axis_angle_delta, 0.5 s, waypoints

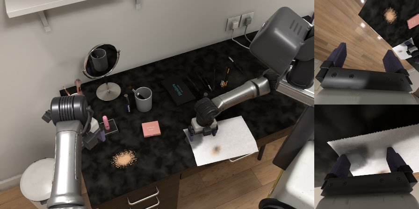R 414 -186 753, 0 0 -100, -62 -79 0, 93. L 560 269 1113, 0 0 -100, 0 -100 0, 94. Base. Camera 143 463 1809, 39 -49 -78, -80 -60 -2

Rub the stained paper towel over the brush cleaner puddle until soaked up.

right position: 0.9 1.4 -0.2; rotation: -0.65 0.76 0.04 0.4; gripper: 9.4
left position: 0.0 0.1 0.0
base: 0.0 0.0 0.0
